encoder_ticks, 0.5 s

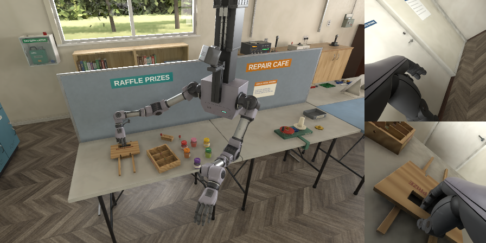R joints 39 46 45 71 -90 -83, 497 -595 794, 0 0 -100, 59 81 0, 14, tips 14 33 124, 22 62 125, 5 62 125, -11 40 61, -27 38 56. L joints 31 -2 78 -16 -48 8, 716 292 869, 41 16 -90, -90 -7 -42, 96, tips 15 12 123, 26 -105 124, 5 -106 125, -16 -106 122, -40 -102 103. Torso joints 373. Base. Camera 1276 623 1789, -68 -53 -50, -61 79 -2
2494,2574,2560,2855,1024,1099,14,14,33,124,22,62,125,5,62,125,-11,40,61,-27,38,56,2398,2024,2937,1866,1506,2135,96,15,12,123,26,-105,124,5,-106,125,-16,-106,122,-40,-102,103,373,0,0,2048

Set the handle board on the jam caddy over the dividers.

2469,2604,2646,2891,998,1163,0,19,65,110,21,44,118,5,47,117,-11,41,58,-27,38,53,2398,2024,2936,1866,1506,2135,96,15,12,123,26,-105,124,5,-106,125,-16,-106,122,-40,-102,103,373,0,0,2048
